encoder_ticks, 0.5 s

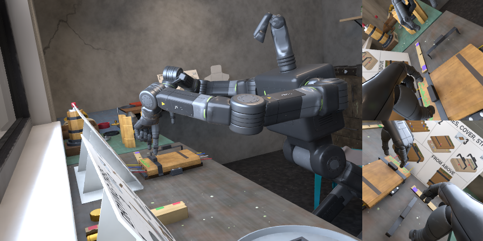R joints 100 62 -69 111 85 -76 36, 511 -224 136, -7 13 -99, 95 30 -3, 68, tips 15 5 125, 23 88 125, 6 88 125, -10 40 67, -21 39 60. L joints 100 14 -75 63 101 -70 -38, 609 -33 91, 8 1 -100, -10 100 0, 37, tips 15 -12 124, 16 -85 125, 6 -43 70, -10 -41 62, -22 -40 55. Torso joints 170. Base. Camera 793 1083 390, -26 -95 -18, -95 28 -12
3188,2748,1268,3315,3011,1184,2455,68,15,5,125,23,88,125,6,88,125,-10,40,67,-21,39,60,3184,2202,1198,2768,3194,1246,1613,37,15,-12,124,16,-85,125,6,-43,70,-10,-41,62,-22,-40,55,170,0,0,2048

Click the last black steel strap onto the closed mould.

3238,2673,1193,3366,2856,1090,2583,68,15,5,125,23,89,125,6,88,126,-10,40,67,-21,39,60,3210,2345,1195,2965,3186,1287,1890,35,15,-12,124,16,-82,125,6,-43,74,-10,-41,65,-21,-40,59,170,0,0,2048
